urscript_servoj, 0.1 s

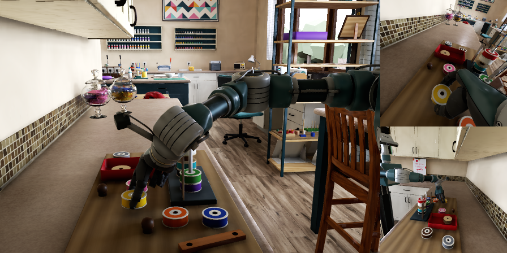R joints 90 -6 -98 67 -126 102 -29, 637 110 56, 39 12 -91, 30 -95 0, 49, tips 15 14 125, 24 78 125, 6 79 125, -10 42 57, -22 41 51. Torso joints 683. Base. Camera 373 745 366, 21 -95 -22, -98 -21 0
servoj([1.5709, -0.0965, -1.7154, 1.1642, -2.1934, 1.7783, -0.5024])
rq_move(124)
set_thumb([0.015, 0.014, 0.125])
set_index([0.024, 0.078, 0.125])
set_middle([0.006, 0.079, 0.125])
set_ring([-0.010, 0.042, 0.057])
set_little([-0.022, 0.041, 0.051])
set_torso([0.683])
set_base([0.000, 0.000, 0.0000])

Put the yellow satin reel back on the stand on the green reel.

servoj([1.5865, -0.0912, -1.7066, 1.1755, -2.1837, 1.7905, -0.5067])
rq_move(164)
set_thumb([0.016, 0.026, 0.123])
set_index([0.024, 0.072, 0.125])
set_middle([0.006, 0.074, 0.124])
set_little([-0.021, 0.041, 0.051])
